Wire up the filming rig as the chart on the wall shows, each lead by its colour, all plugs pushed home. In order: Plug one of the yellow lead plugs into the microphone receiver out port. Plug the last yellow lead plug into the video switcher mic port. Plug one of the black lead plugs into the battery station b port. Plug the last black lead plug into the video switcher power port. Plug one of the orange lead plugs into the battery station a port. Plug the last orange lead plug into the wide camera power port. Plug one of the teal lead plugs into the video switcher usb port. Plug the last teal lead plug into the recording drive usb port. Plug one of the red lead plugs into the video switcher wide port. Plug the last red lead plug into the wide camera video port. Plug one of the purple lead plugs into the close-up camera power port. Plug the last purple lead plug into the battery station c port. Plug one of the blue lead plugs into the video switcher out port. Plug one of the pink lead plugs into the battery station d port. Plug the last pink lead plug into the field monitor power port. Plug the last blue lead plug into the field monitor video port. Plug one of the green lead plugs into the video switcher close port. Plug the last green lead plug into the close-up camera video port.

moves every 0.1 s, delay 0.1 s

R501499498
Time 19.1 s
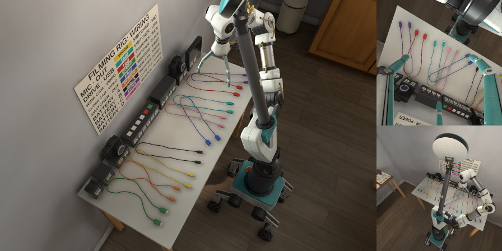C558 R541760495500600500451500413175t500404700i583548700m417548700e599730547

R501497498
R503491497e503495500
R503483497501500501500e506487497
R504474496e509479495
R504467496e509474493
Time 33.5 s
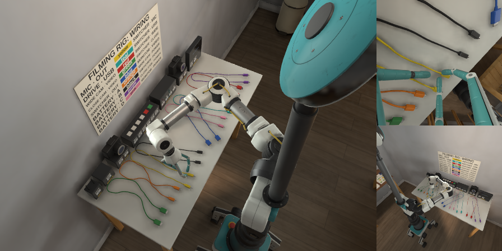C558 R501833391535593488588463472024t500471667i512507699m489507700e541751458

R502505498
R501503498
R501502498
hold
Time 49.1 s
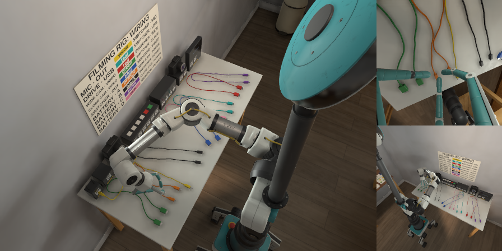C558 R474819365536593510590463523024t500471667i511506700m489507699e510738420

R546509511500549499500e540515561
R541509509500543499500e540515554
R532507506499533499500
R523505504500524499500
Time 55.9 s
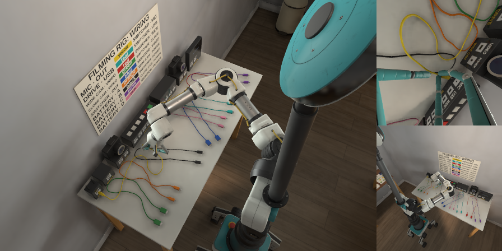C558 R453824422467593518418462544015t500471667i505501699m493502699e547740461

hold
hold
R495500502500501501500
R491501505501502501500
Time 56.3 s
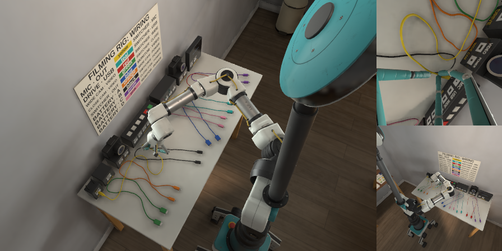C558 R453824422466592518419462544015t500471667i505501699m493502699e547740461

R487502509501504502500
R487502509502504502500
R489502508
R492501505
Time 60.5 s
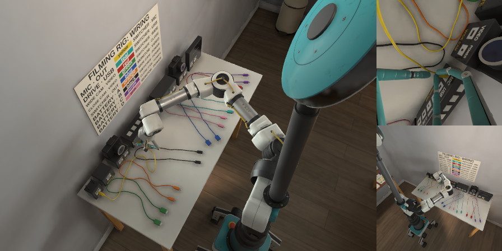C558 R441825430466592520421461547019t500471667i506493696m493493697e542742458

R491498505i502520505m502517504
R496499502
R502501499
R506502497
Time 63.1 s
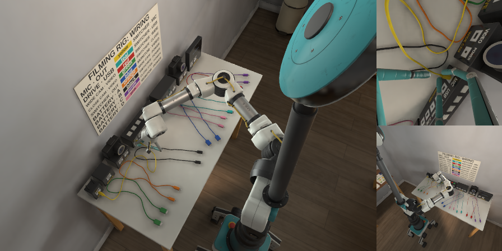C558 R445826428465591520422459547025t500471667i512507699m488507700e544741460

R507484495i499500501
R513479491501504500500
R519476487501508500500
R527477481501517499500
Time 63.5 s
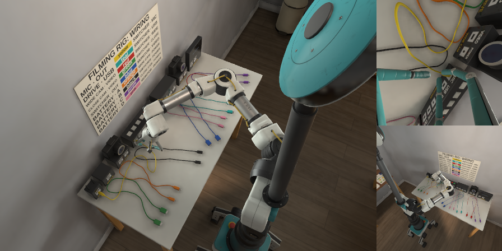C558 R448821427465591522423459549024t500471667i511507700m488507700e545738460

R533480477500525499500
R539486472500535499500e485483486
R543491469500542500500e479484481
R545494468501547500500
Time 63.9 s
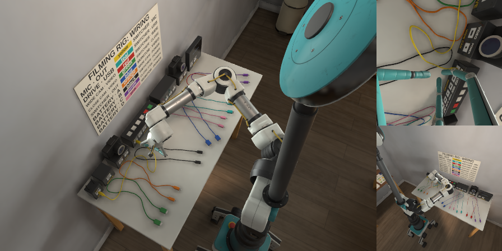C558 R458816421473591530439460568024t500471667i511507700m488507700e544734458

R546496468501549500500
R546497469501549499500
R545497470500550500500
R545497471500550500500e483495483
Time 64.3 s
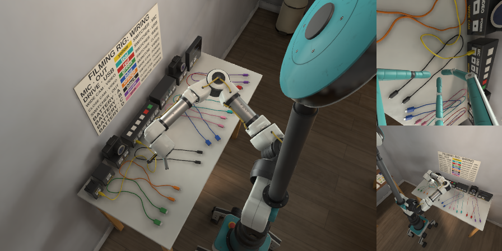C558 R474815411492591540482459589024t500471667i511507700m488507700e536730451

R545497472500550500500e488489485
R546496473500550499500e492491489
R545497474500549499500e496492493
R542497477500546499500e501490497
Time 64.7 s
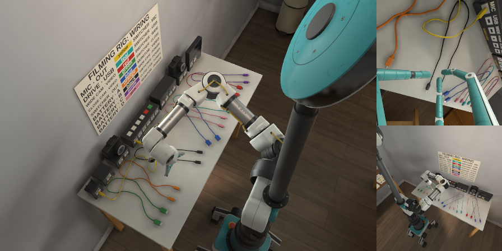C558 R492814402516591537537460584024t500471667i511507700m488507700e531728445

R538497480501540499500e504490500
R530497484500531500500
R521498489500523500500
R512499493
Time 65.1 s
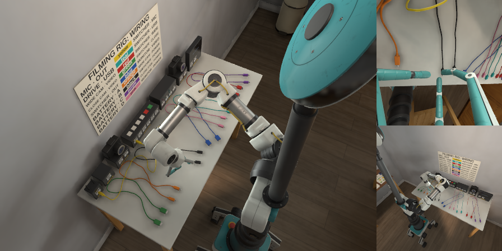C558 R502813396528591529564459565024t500471667i511507700m488507700e531725445

R506499496
hold
hold
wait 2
B500495500
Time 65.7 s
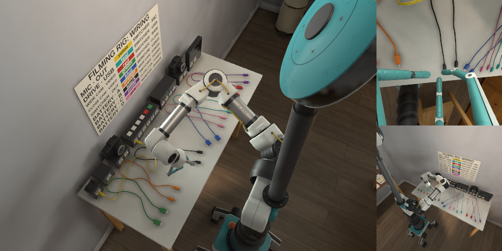C558 R505813395531591527569459560024t500471667i511507700m488507700e532725446

B500483500
B500467500
B499458500
B499459500
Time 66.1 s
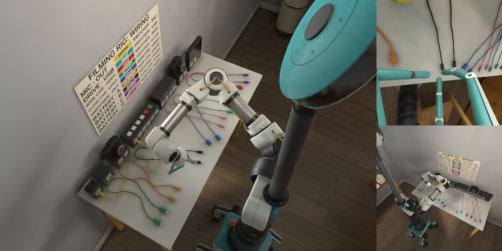C558 R508813401531591528568458560024t500471667i511507700m488507700e538725456

B499471500
hold
hold
hold
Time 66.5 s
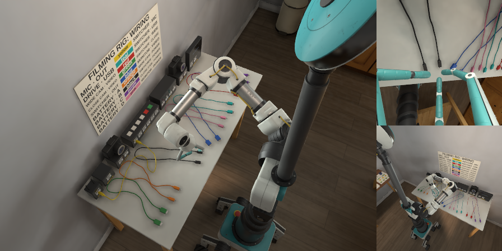C558 R515814414530592526569460560024t500471667i511507700m488507700e541725462

hold
hold
hold
hold
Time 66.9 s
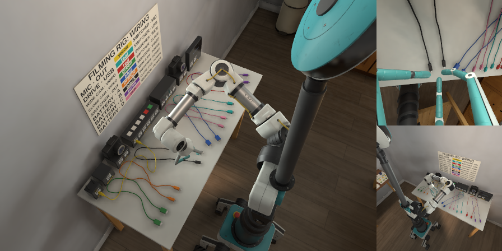C558 R513813410531591527569459560024t500471667i511507700m488507700e541725461

R502499501500501500500
hold
hold
hold
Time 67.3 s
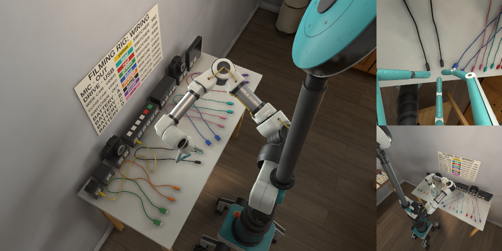C558 R514813411531591527569459560024t500471667i511507700m488507700e541725462

hold
hold
R500501499500504500500
R500503500500509500500
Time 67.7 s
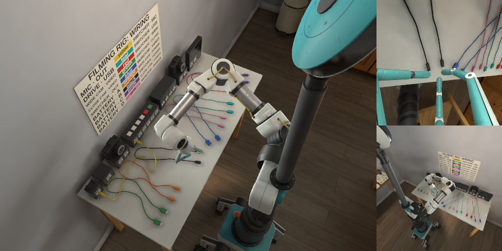C558 R514813411531591527569459559024t500471667i511507700m488507700e541725462

R499507501500518501500
R498511503499527501500
R498514504499536502500
R498517505499542502500
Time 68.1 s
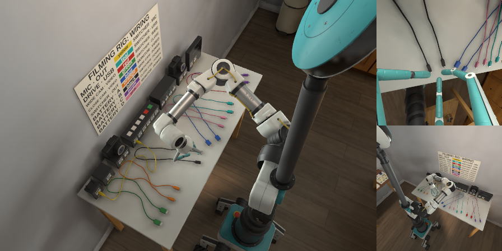C558 R513816411535592519580460544024t500471667i511507700m488507700e543729465

R499517505500542502500e519513520
R500515504500538502500e518513518
R500511503500530502500e516510515
R500508502500522501500e513509512
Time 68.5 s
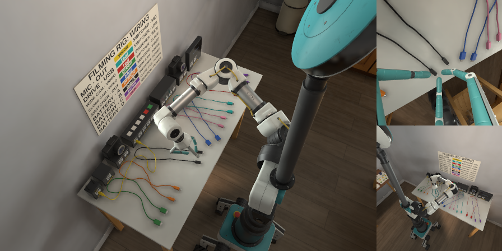C558 R513822412538592502592462505024t500471667i511507700m488507700e548733471

R500505501500513501500e508505507
hold
hold
hold
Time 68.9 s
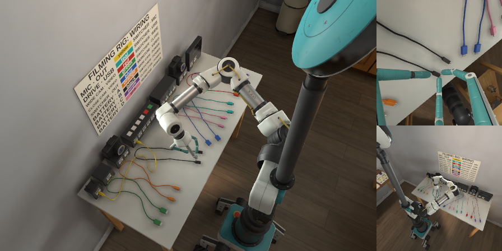C558 R513823412537593496592463491024t500471667i511507700m488507700e550734472

hold
R500503505500501500500
R500508513500503500500
R500516523500505500500
R501521528500506500500
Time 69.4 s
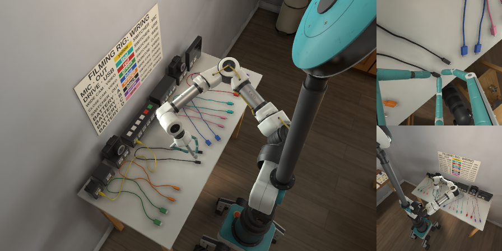C558 R513825415537593496592463489024t500471667i511507700m488507700e552735474

R501522524500505500500
R502520516
R502516507
R503511502
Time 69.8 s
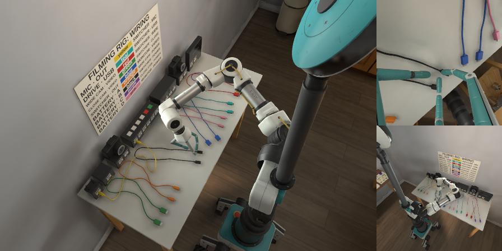C558 R513832422537593493591462485024t500471667i511507700m488507700e555739477

R503507499
hold
hold
hold
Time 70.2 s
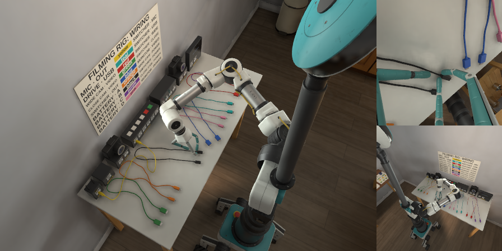C558 R514835422537593494591462485024t500471667i511506700m488507700e555740477

R501499499
hold
Ri501500499
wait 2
Ri491495499m509495498
hold
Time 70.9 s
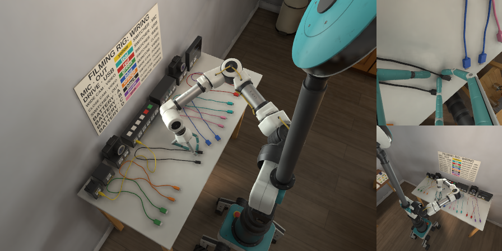C558 R514835422537593494591462485021t500471667i510505699m490506699e556740477

hold
Ri491496498m510495498
Ri487495496m514494496
Ri483493494m518493494
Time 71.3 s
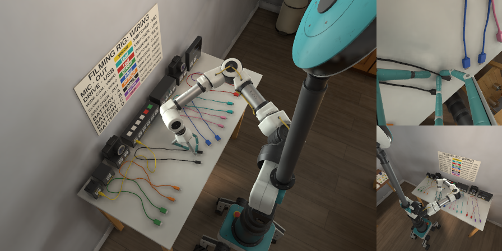C558 R514834422537593494591462485016t500471667i507503700m493503700e556740477

Ri479493491m521493491
Ri478494491m521494491
Ri477496491m522496491
Ri476498491m523497491
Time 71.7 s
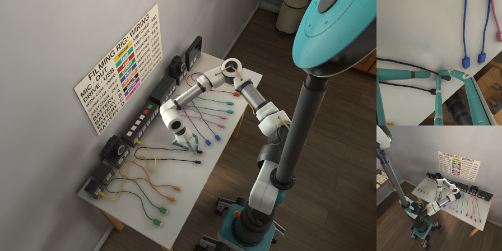C558 R514834422537593494591462485015t500471667i507502699m494502699e556740477

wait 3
R501499499
R501498499
R501495499
R501491499
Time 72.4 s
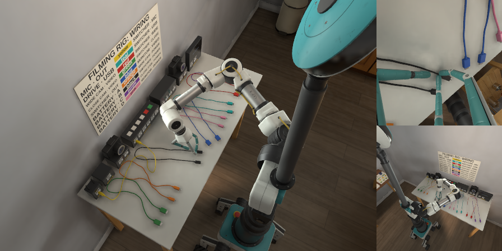C558 R514834422537593494591462485015t500471667i507502699m494502699e556740477

R501485498500497500500
R502479497501490500500
R504475496501481500500
R507473495501468500500e491480490
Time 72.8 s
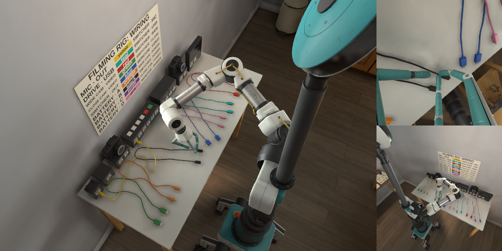C558 R514829422537593497592463493015t500471667i506502699m494502699e555737476

R510473495500456500500
R510476500500446499500
R508479508501441499500
R502484521501438499500e505483498
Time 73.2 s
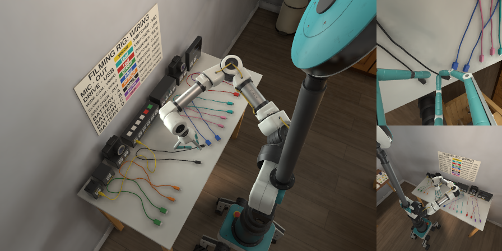C558 R517822423535593513587463534015t500471667i506502699m494502699e553732474

R497488535501437499500e517486506
R491492550501436499500e532491516
R487496560500436499500e546496524
R484498568500436500500e561501530
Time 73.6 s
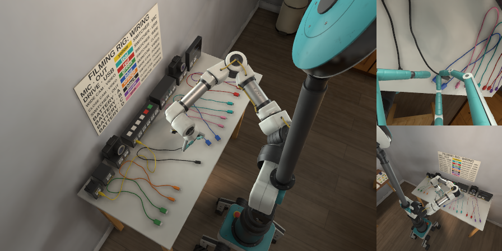C558 R514819436518593533545462581015t500471667i506502699m494502699e557727474

R485499571500436500500e572505531
R486499573501435500500
R488499573501435500500
R489499572502437500500
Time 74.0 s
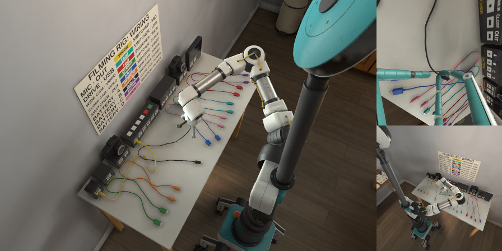C558 R507819462489593535473463589015t500471667i506503699m494501699e585729486

R490500570502440500500
R488502563502447500500
R486505555501456500500
R483508543501468501500
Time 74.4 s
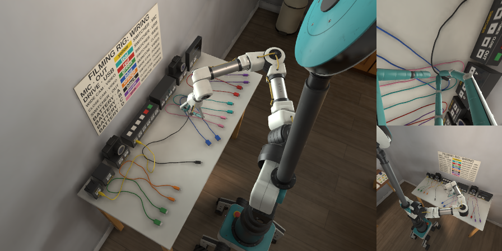C558 R502820483471593523427463558015t500471667i506503699m494501699e606738490

R483510531501480501500
R486509518501489501500
R489507510
R493504503
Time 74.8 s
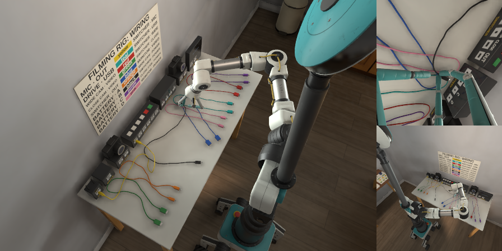C558 R497823490467593518419463544015t500471667i506503699m494501699e608740491

hold
hold
hold
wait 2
R496499502500498501500e499498500
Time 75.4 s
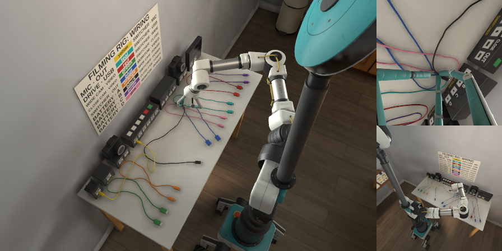C558 R495824491467593518418462544015t500471667i506503699m494501699e606741491

R492500506500496501500
R487500509501495501500
R486501510501494501500
R486501510501494502500
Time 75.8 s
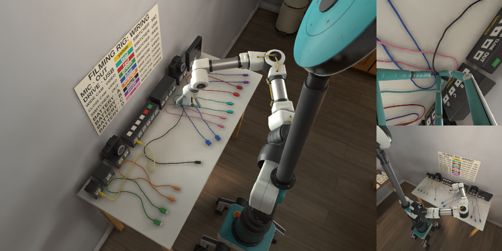C558 R493824493466592517417461541015t500471667i506503699m494501699e605740491

R486501510501494502500
R485501511501494502500
R486501509501494502500
R489501507
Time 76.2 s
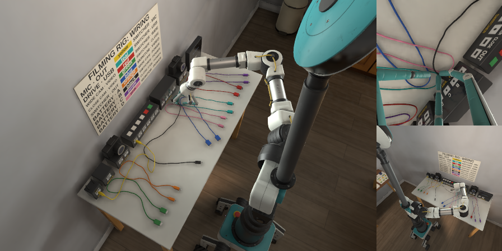C558 R488825497463591515415460534015t500471667i506503699m494501699e602741491

R492500505
R495499502
R496499501
R497500501
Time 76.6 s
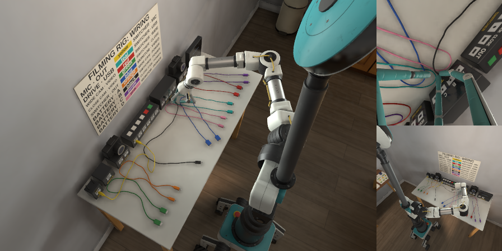C558 R485826499461591515415459532015t500471667i506503699m494501699e600742491

hold
R498500500
R497499500
R497498501
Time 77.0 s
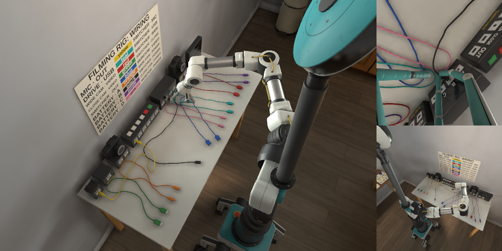C558 R484826499461591515415459532015t500471667i506503699m494501699e600742491

R496497501
hold
hold
hold
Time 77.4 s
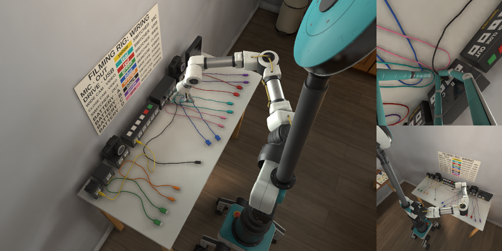C558 R483826500461591515415459532014t500471667i506501699m494499699e599742491

hold
R497498501
R495498502
R493498502
R492498502500501500500
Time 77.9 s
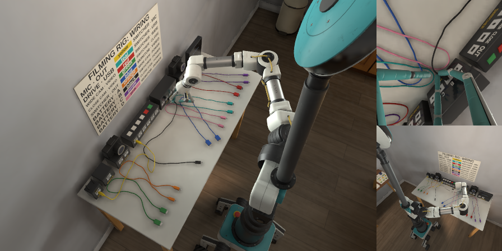C558 R482826500462591515415459532015t500471667i506499698m494497699e598742491

R491498503500502500500
R490497503500503501500
R490497503501503501500
R490497503501503501500
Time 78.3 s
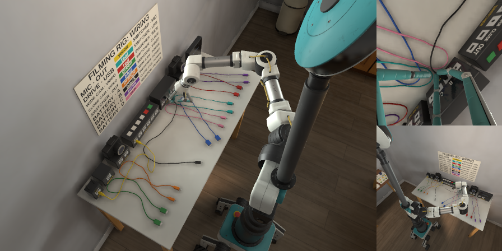C558 R481826501462591515415459534018t500471667i506495698m494493698e596742490

R489497504501503501500i496510500m504512500
R489497505i494515501m503517501
R491498504500502501500i495516501m502517501
R493497503i496516503m501518503
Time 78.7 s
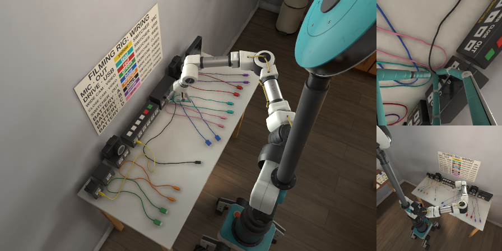C558 R480825501463592516416460536019t500471667i506494696m493492696e594741490

R497499500m500518504
R502499498i497517505m499519505
R506500496
R507501496
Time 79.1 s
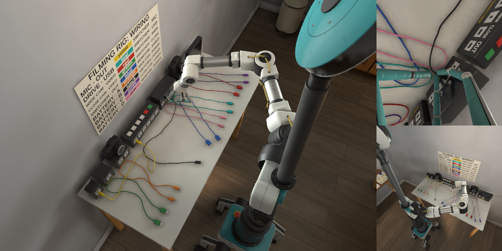C558 R481825500463591516417460537016t500471667i506499699m492498699e595741490

R506501497
R504501498i495501496m510502497
Ri496499496m515500494
Ri495496495m519497492
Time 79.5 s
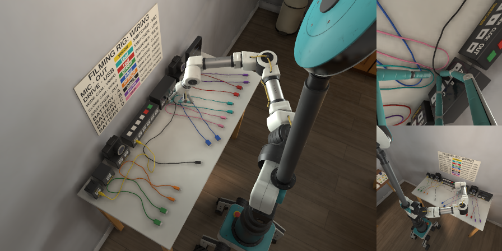C558 R482826500462591517417459537017t500471667i507505699m493503699e597742491

Ri490494494m521496491
Ri485491494m521496492
Ri484492494m520495492
hold
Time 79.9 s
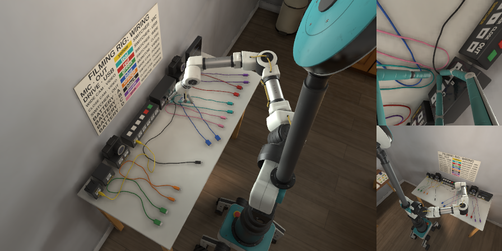C558 R482826500462591517417458537016t500471667i509503698m496502698e597742491

Ri507504500m490506500
Ri510506499m492506498
Ri509505498m492506498
Ri503502500m494504500
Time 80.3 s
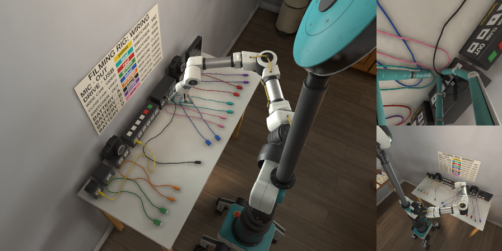C558 R482826500462591517417459537026t500471667i516508697m490507696e597742491

Ri497498502m499500502
Ri495498502m502498503
Ri495498501
hold
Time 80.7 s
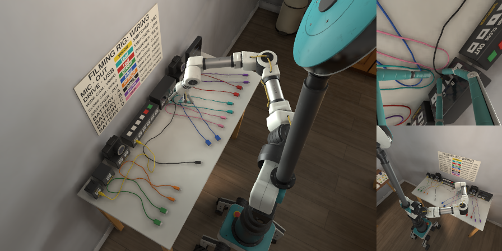C558 R482826500462591517417459537025t500471667i513507699m488507699e597742491

Ri499500501
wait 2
R501497498e500498500
R502494498
R505489496
